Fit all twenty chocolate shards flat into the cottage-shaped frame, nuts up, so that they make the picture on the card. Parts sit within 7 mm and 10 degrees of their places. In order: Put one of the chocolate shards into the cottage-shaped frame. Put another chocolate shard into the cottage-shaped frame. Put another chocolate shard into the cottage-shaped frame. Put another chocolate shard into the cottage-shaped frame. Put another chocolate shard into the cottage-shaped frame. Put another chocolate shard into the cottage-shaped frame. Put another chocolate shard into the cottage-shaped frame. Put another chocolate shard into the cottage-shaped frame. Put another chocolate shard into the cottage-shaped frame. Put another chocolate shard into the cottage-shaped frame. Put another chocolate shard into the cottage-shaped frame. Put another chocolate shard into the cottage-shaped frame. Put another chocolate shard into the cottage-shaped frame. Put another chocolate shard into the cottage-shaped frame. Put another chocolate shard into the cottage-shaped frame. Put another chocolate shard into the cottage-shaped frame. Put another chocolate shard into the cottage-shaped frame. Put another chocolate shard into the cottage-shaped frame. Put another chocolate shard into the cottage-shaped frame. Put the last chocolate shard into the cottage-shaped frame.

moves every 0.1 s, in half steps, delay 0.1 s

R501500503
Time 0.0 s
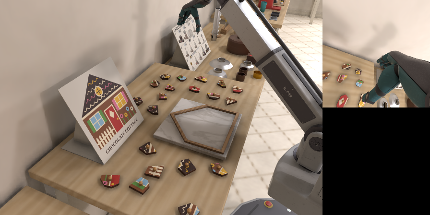C534 R537601575500600500431500572093t515490622i521603619m504605623r487605619l472601598e573566542

Rm500499500
Ri498500500m500485501r500493502l500498501
Ri496500500m500461494r500464501l501481507
Ri495500500m501443477r501442485l504457503
Rm502451466r503441464l509441481
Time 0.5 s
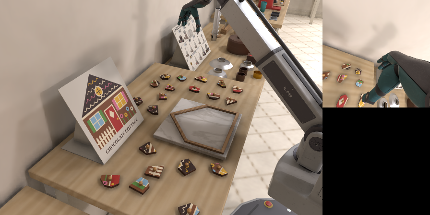C534 R537601575500600500431500572085t515490622i518603619m504576621r487581622l472589604e573566543

Rm502472472r504464462l509454467
Rm501490485r503486474l506477471
Rm501497494r501496489l503494489
Rr500499494l502498495
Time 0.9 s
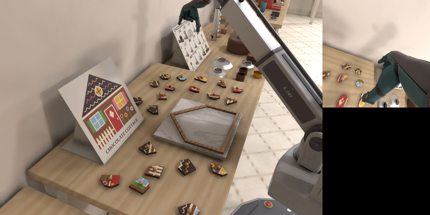C534 R537601575500600500431500572065t515490622i516603619m506537589r491532582l481534574e573566543

R503504502t500504500i500497501l501499497
R507510505t500508500i499494502
R512522508t500510500i499491502
R519536511t500510499i499490502
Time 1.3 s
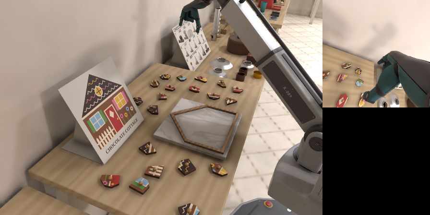C534 R538602575500600500431500572059t515494622i516600620m507536587r491532578l481532571e574566543

R529550515t500509496i500491498
R538560519t500511489i500491493
R543572522t500510487i500491487
R547580523t501509489i501491486
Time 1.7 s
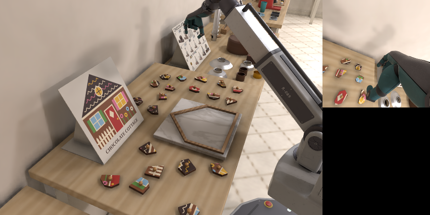C534 R545614578500600500431500572036t515510615i515586617m507536587r491532578l481532571e579575544

R551584525t501509493i502491491
R552588526t501509495i502490496
R552588526t501510497i501490499
R552586526t500505499i500497499m500500499r500499499l501500499
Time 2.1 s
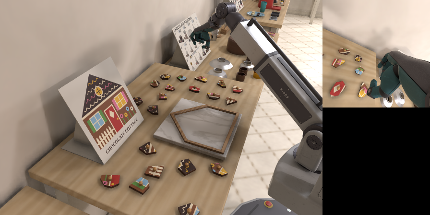C534 R555632583500600500431500572018t517522605i517573605m507536587r491532578l481532571e589591547

R547580523t501512496i502489495m500499496r500499496l502500497
R544574520t500501500i500498500m499500500r500499500l501500500
R538564519t500500499i500497500m500500501
R530554516t501507498i502491497m500499498r500499498l501500499
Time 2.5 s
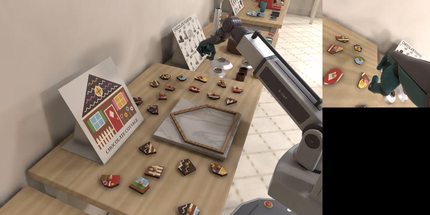C534 R565648588500600500431500572007t517529603i518566604m506536585r491531577l482532569e598606550

R524540511t500499501i499502501m500501501r500501500l501501501
R516526508i499505502
R508512506
R503504502m500500501
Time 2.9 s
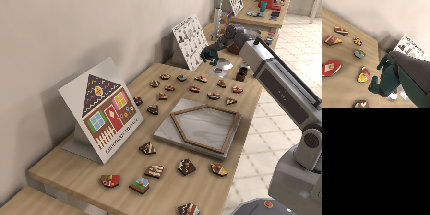C534 R570656590500600500431500572008t517529604i518567605m506537586r491532578l482532570e603614551

Rt500499500
hold
R499500502
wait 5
R499502502e500500500
Re498498499
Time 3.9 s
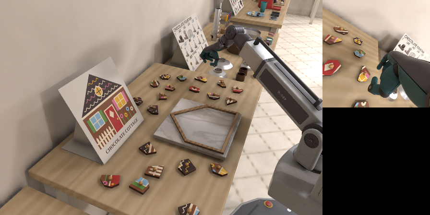C534 R570656590500600500431500572010t517527604i518568605m506536587r491532578l482533570e603614551

hold
Re503496499
hold
Re503494499
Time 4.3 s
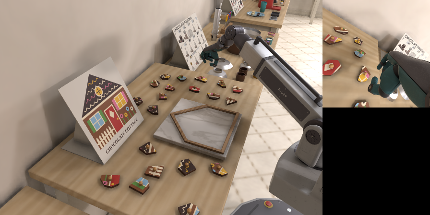C534 R570656590500600500431500572010t517527604i518568605m506536587r491532578l482533570e603614551

Re501496498
Re501492498
Re501496498
Re501494498
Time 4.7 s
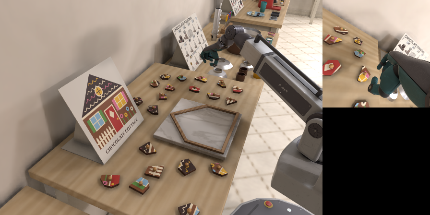C534 R570656590500600500431500572010t517527604i518568605m506536587r491532578l482533570e603613551

Re501494498
Re501492498
Re501494498
Re501494498
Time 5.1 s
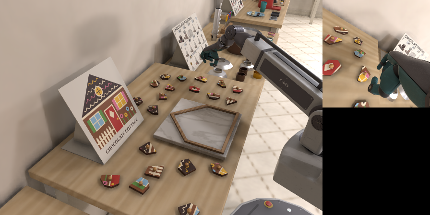C534 R570656590500600500431500572010t517527604i518568605m506536587r491532578l482533570e603611551

Re501494498
Re501494498
Re500494500
Re501492498
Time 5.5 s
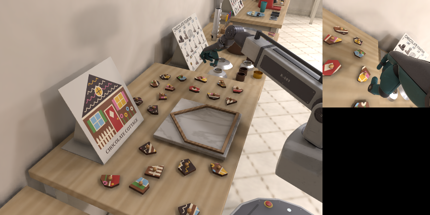C534 R570656590500600500431500572010t517527604i518568605m506536587r491532578l482533570e604610550

Re500492500
Re500492500
Re500492500
Re500492500
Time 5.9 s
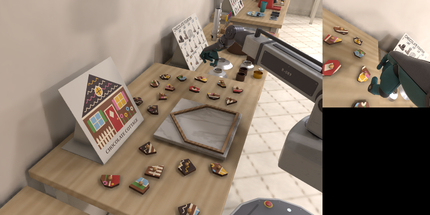C534 R570656589500600500431500572010t517527604i518568605m506536587r491532578l482533570e604608550

Re500492500
Re500492500
Re500492500
Re501494503
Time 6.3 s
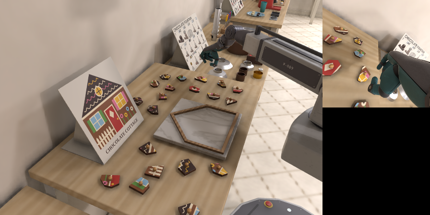C534 R570656589500600500431500572010t517527604i518568605m506536587r491532578l482533570e604607550

Re500494500
Re500494500
R499498502
Re500496500
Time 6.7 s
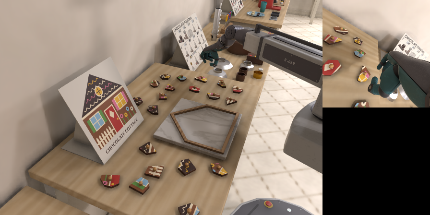C534 R570656589500600500431500572010t517527604i518568605m506536587r491532578l482533570e604605550

hold
Re500496500
hold
hold
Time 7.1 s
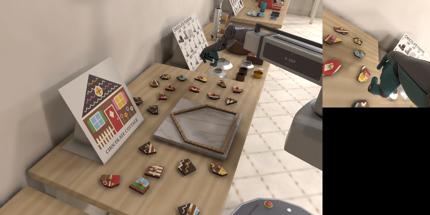C534 R570656590500600500431500572010t517527604i518568605m506536587r491532578l482533570e604605550

hold
hold
R486502503500508500500
R471508504500516500500
R451514508500526500500
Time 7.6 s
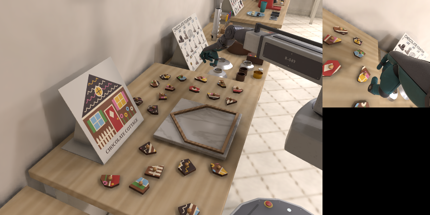C534 R569656590500600500432500574010t517527604i518568605m506536587r491532578l482533570e603605550

R433520510500534500500
R414524512500546500500
R400530512500554500500
R392532513500558500500
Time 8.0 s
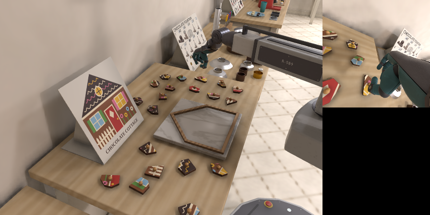C534 R558659591500600500448500585010t517527604i518568605m506536587r491532578l482533570e587608549

R389532514501560498500
R391532515503558499500
R396530514502556501500
R413526511500548500500
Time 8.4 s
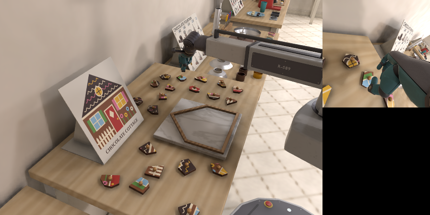C534 R533667594500600500492500600010t517527604i518568605m506536587r491532578l482533570e557614549

R430520510500538500500
R451514508500528500500
R466510504500518500500
R483504503500510500500
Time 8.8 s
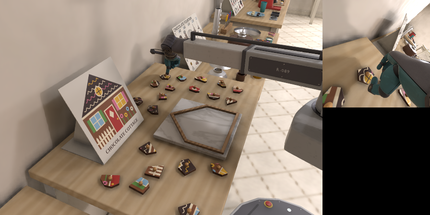C534 R518672596500600500522500598010t517527604i518568605m506536587r491532578l482533570e534618552

hold
hold
hold
R502500501
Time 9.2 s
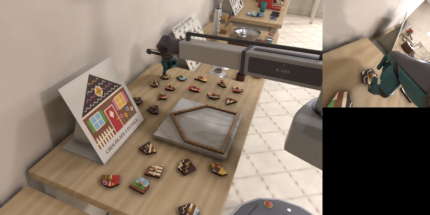C534 R516672596500600500526500597010t517527604i518568605m506536587r491532578l482533570e531619553

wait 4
R501500503
hold
hold
hold
R502512501t500503500i500497500
R502524501t500505500i500495500
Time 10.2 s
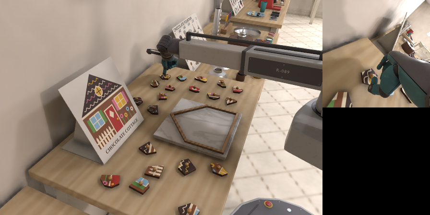C534 R516672596500600500526500597010t517527604i518568605m506536587r491532578l482533570e531619553

R500530500
R499528502i501495499
R501520503i501495499
R502510501502500501500t500502500i501495499
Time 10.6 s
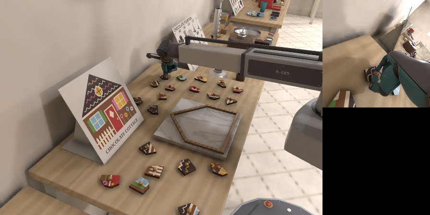C534 R516678596500600500526500597002t517532604i518562605m506536587r491532578l482533570e531624553

R502504501t500503500i500495499
Rt500503500i500495499
Rt500500499i500499499
Rt501502498i501497498m500499497r500499497l501499498
R500498500t501505497i501496497m500498496r500499496l501499496
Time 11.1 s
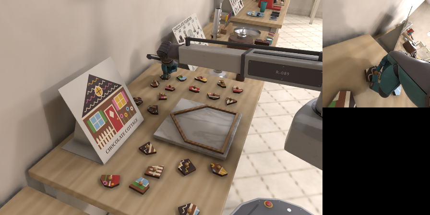C534 R516679596500600500526500597000t517534604i519558604m506536587r491532578l482533570e531625553

R500492500m500498496r500499496l502499496
R500478500500498500500t500505498i501494497m500498496r500499496l502500496
R502464497500494500500m500498496r500499496l502500496
R507448478500482500500m500499496r500499496l501499496
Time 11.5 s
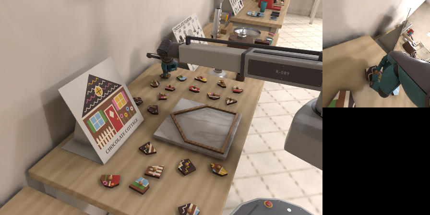C534 R516676596500600501525499597000t518536604i519558604m506534582r492530573l483531565e531623552

R512442457498466499500m500499496r500499496l501499496
R519450433498446499500m500499496r500499496l500499496
R523468416500430500500m500499496r500499496
R525484406499422502500m500499496r500499496l500500498
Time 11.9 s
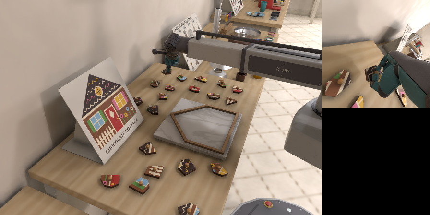C534 R518666585501600500495500600000t518536604i519558604m507532577r492529569l483530559e540614544

R526494402499420502500m500499496r500500496l501501498
R526500402499420502500
R525502403499418502500m500500497r500500497
R525502403497418501500
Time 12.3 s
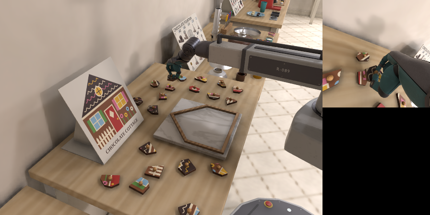C534 R523664565500600501442499581000t518536604i519558604m507531572r492529566l483531557e560612530

R525502403497420501500
R525502403497420501500
R525500403497418501500
R525500403497418501500
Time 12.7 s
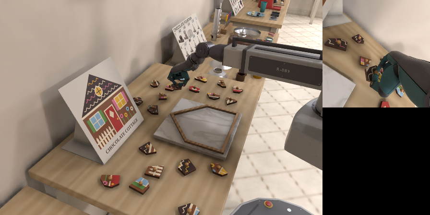C534 R528665547500600502410500543000t518536604i519558604m507532571r492529565l483531556e573612522

R525502403496418499500
R525502403496418499500
R525500403496418499500
R525500403496418499500
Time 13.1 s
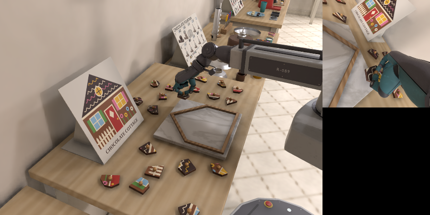C534 R534665523500600502402500478000t518536604i519558604m507532571r492528565l483531556e579611517

R525502403497418498500
R525502403497420498500
R523502406497422498500
R519508419497430498500
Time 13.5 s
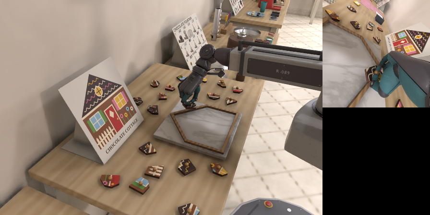C534 R539665503500600502430501428000t518536604i519558604m507532571r492528565l483531556e577611511

R516514434497442498500
R512522457497462498500
R507526476497478498500
R504518491
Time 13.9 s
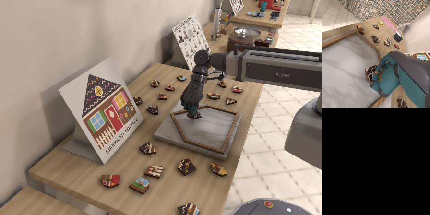C534 R542668490500600501460501408000t518536604i519558604m507532571r492528565l483531556e571613504

R501506498
hold
hold
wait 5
R497502505500498500500
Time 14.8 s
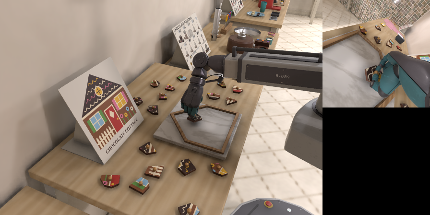C534 R542670489500600500462500408000t518536604i519558604m507532571r492528565l483531556e570616504

R494502505
R491502506501498498500
R492502504499498497500
R495506504
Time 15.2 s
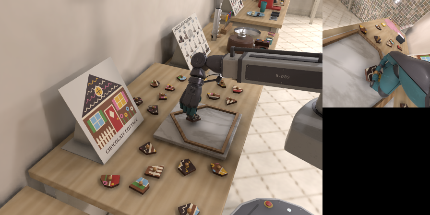C534 R541670490501600501463501407000t518536604i519558604m507532571r492528565l483531556e569616504

R498508503500498500500
R501510503
R501510503
R501510503
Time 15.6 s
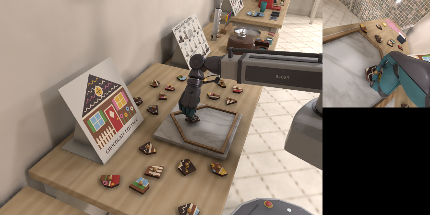C534 R540672490501600501464501407000t518536604i519558604m507532571r492528565l483531556e567617505

R501508503
R501506503
hold
hold
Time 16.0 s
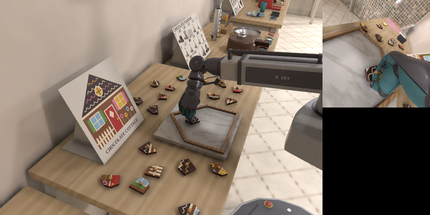C534 R540674490501600501464501407000t518536604i519558604m507532571r492528565l483531556e567619505

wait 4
R502502501t500502498i501497498r500500499
Rt500500499i500501500r500501500
Rt500499500r499500500
Rr500500499
Rt500499500i500501500r500500499
Rt500498500
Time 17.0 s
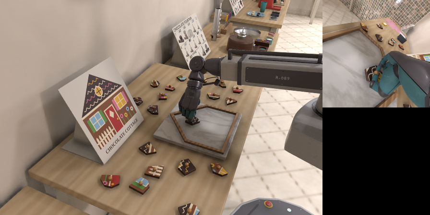C534 R541674490501600501464501407000t518535604i519560604m507532571r492529565l484531556e567619504

R501498503t500494500i499505501m500500501r500500501l500500501
R501496503t500491501i498510501m500502508r500501506l499500502
R501492503t500494501m500502510r499501507l499500508
R499486502t499498499i499503500m500502510r499502509
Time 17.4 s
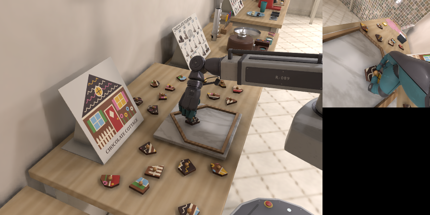C534 R541673490501600501464501407008t518527605i518568605m507533575r492529569l483531558e567619504

R495476504t500501499m500501504l500501507
R488468511500502500500m500501503r500501504l500502507
R463470526500504500500m500501503r500501502l500501506
R435476543499506502500
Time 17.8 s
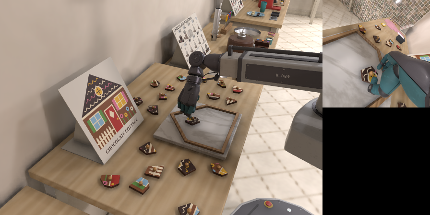C534 R538668491501600501464501407009t518527604i517569605m507534582r491531577l482532568e566615505

R407488558499508502500m500501503
R393496568499510502500
R389502570499510502500m499501502
R392506567499510502500m499501501
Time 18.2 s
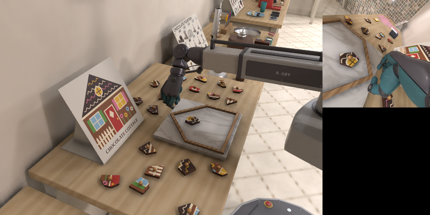C534 R519666503501600500458500409010t518527604i517569605m507535586r491532578l482532570e550613515

R405516558501510503500
R424526547501508503500
R455532530
R480532515501502503500
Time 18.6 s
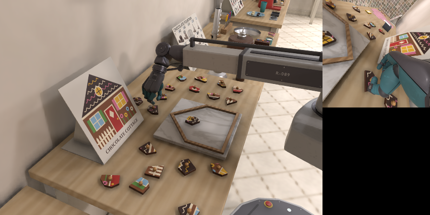C534 R500670514501600499453500412010t518527604i517569605m506536586r491532578l482532570e532616527

R494520505
hold
hold
hold
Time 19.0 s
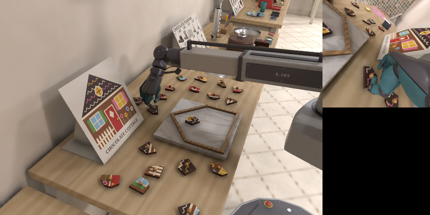C534 R499673515500600500452499412010t518527604i517569605m506536586r491532578l482532570e530620528

hold
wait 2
R502510504t500503500i501497500
R503520507t500505500i501495500
R503526507
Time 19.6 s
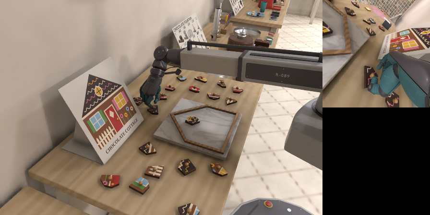C534 R499675515500600500452500412008t518529604i518567605m506536586r491532578l482532570e530620528

R502522504i500495499
R501516503i500495499
R501510503t500501500i501495499
Rt500502500i501495499
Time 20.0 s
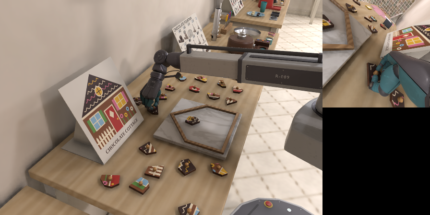C534 R499679516500600500452499412001t518533604i518561604m506536586r491532578l482532570e530624529

Rt500503500i501496499
Rt500501500i499500500
R502500501t500501499i500498499m500500499r500499499
R502498501t501504497i501495497m501499496r500499496l501500497
R502492501m501498496l502499496
R502478501500502500500t500505498i501494497m500498496r500499496
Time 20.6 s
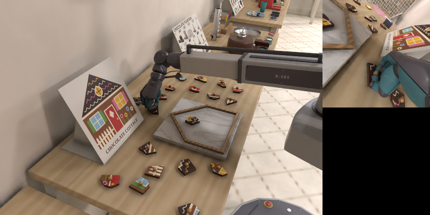C534 R499679515500600500452500412000t518535604i519558604m506535585r491531577l482532569e530625529

R503466499500506500500m500498496r500499496l501499496
R506450495500518500500m500499496r500499496l501499496
R510440490500534500500m500499496r500499496l501499496
R514450483500552500500m500499496r500499496l501500496
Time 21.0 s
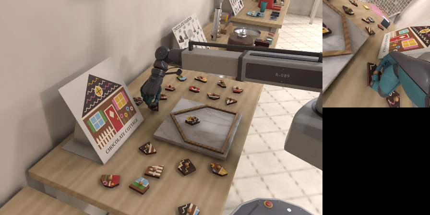C534 R500672515500600500447500415000t518536604i519558604m507533580r492530573l483530563e532619527

R515466479500566500500m500499496r500499496
R517484475500576500500m500499496r500499496
R520492475500578500500m500499496r500499496l500501498
R522498474500578500500
